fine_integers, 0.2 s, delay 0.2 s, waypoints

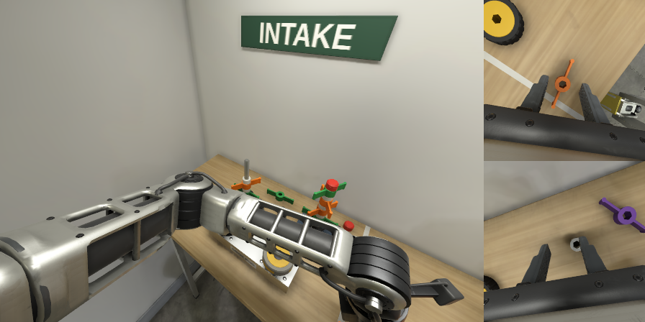R 368 -445 900, 30 -13 -95, -44 -90 -1, 46. L 271 -166 902, 2 -34 -94, -100 -5 0, 50. Base. Camera 123 25 1340, 76 24 -61, 30 -95 0
36768,-44484,89967,29609,-6828,4964,4575,27137,-16568,90229,20884,-19859,3611,4969,0,0,0

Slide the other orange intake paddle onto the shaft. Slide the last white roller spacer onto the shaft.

35526,-46547,89967,29580,-6814,4956,4574,27006,-16819,90029,20812,-19873,3575,4969,2,3,3
